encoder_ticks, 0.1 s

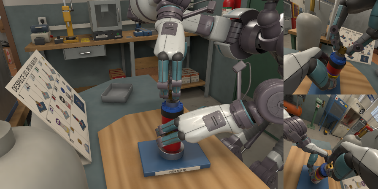R joints 144 24 -87 104 86 -65 36, 699 152 219, 1 -1 -100, 66 75 0, 15, tips 22 40 153, 34 77 155, 8 74 154. L joints 79 66 -38 127 66 -50 77, 696 163 99, 7 -74 -67, -100 -10 0, 49, tips 22 -24 153, 34 -94 155, 10 -94 155. Torso joints 268. Camera 960 557 427, -37 -83 -41, -91 42 -4
3685,2322,1054,3227,3030,1308,2455,15,22,40,153,34,77,155,8,74,154,2951,2795,1619,3492,2801,1475,2923,49,22,-24,153,34,-94,155,10,-94,155,268

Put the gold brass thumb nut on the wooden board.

3662,2325,1075,3207,3077,1318,2344,0,22,57,148,32,66,152,8,66,151,2950,2794,1618,3491,2801,1476,2921,35,22,-49,148,32,-80,153,9,-81,151,268
